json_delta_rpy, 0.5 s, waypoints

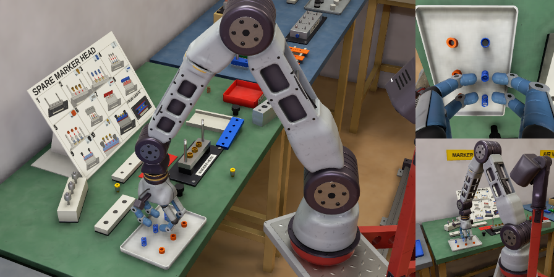R 643 -219 17, -1 0 -100, 63 -77 -1, 23, tips 18 -20 131, 18 20 131, -18 19 130, -18 -19 130. Base. Camera 1003 909 1078, -33 -76 -56, -91 41 0

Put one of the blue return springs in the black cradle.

{"arm": {"position": {"x": 0.7, "y": -0.3, "z": -6.3}, "rotation": {"roll": 0.0, "pitch": -0.1, "yaw": 0.0}, "grip": 0.11, "thumb": {"thumb_x": 0.0, "thumb_y": 6.0, "thumb_z": 0.0}, "index": {"index_x": 0.0, "index_y": -6.0, "index_z": -1.0}, "middle": {"middle_x": 0.0, "middle_y": -4.0, "middle_z": 0.0}, "ring": {"ring_x": 0.0, "ring_y": 5.0, "ring_z": 0.0}}, "base": {"forward": -0.1, "left": 0.1, "turn_left": 0.0}}
